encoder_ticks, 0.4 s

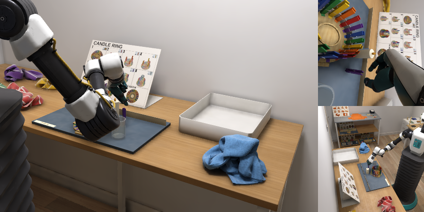R joints -1 35 112 22 -67 -26, 459 -418 117, 18 -47 -86, 88 47 -7, 9, tips 15 29 124, 15 63 125, 6 44 74, -10 40 66, -21 39 60. Torso joints 461. Base. Camera -810 -501 586, 93 -4 -36, -3 -100 3
2040,2447,3318,2294,1289,1755,9,15,29,124,15,63,125,6,44,74,-10,40,66,-21,39,60,461,0,0,2048

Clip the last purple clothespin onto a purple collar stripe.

2043,2440,3312,2290,1291,1749,9,15,29,124,15,64,125,6,43,74,-10,41,65,-22,39,59,461,0,0,2048
